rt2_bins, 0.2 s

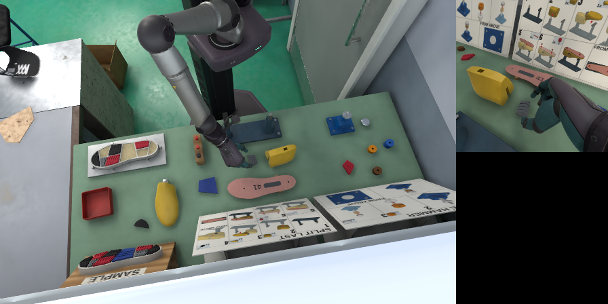R 464 -179 892, 16 51 -85, 96 -29 0, 31, tips 15 15 124, 15 78 125, 6 44 74, -10 40 66, -22 40 59. Base. Camera 779 -410 1999, -32 15 -93, 56 83 -6

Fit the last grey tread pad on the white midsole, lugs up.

0 133 135 115 128 128 128 151 128 123 128 128 133 128 128 128 128 128 128 128 128 128 128 128 128 128
